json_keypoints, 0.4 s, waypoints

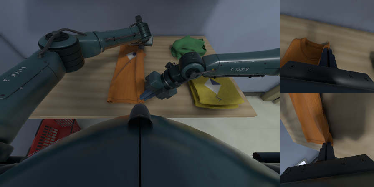R 343 -15 810, 1 62 -79, 1 -79 -62, 3. L 716 -6 815, 73 2 -68, -1 -100 -4, 4. Base. Head 0 55. Camera 101 0 1183, 57 0 -82, 0 -100 0
{"right": {"points": [342.3, -89.4, 904.4, 342.9, -6.2, 817.2, 343.1, -24.5, 802.8]}, "left": {"points": [628.3, -8.8, 896.7, 716.1, -18.3, 814.6, 716.4, 5.5, 815.6]}, "base": [0.0, 0.0, 0.000], "head": [-0.002, 0.961]}

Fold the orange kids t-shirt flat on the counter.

{"right": {"points": [342.3, -92.2, 909.2, 342.9, -13.5, 818.1, 343.1, -29.6, 806.3]}, "left": {"points": [628.5, -8.3, 896.8, 716.4, -15.9, 814.8, 716.7, 4.1, 815.7]}, "base": [0.0, -0.6, 0.000], "head": [0.003, 0.954]}
